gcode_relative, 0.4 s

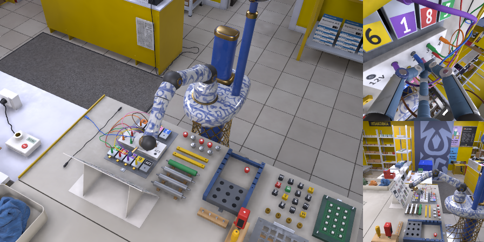R 531 -156 925, -44 -54 -72, -46 -55 69, 0, tips 0 -4 147, 7 4 148, -6 5 149. Base. Camera 1518 589 2382, -62 -31 -72, -49 87 4

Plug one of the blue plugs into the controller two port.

G91 G1 X0.2 Y0.1 Z-2.4 A0.0 B0.0 C0.0 S7.0
